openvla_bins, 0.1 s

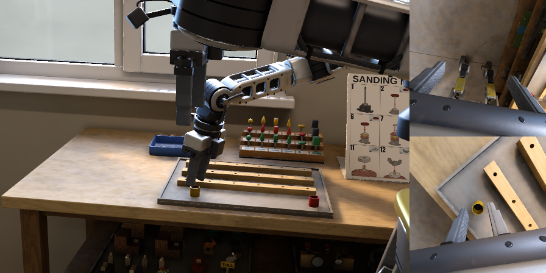R -21 97 1256, -21 90 37, 51 -22 83, 34. L -20 -44 815, -4 96 28, 16 -27 95, 110. Base. Camera 502, 4 -96 -28

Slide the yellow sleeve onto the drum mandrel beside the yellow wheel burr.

127 132 129 128 128 128 79 128 128 128 128 128 128 255 128 128 128
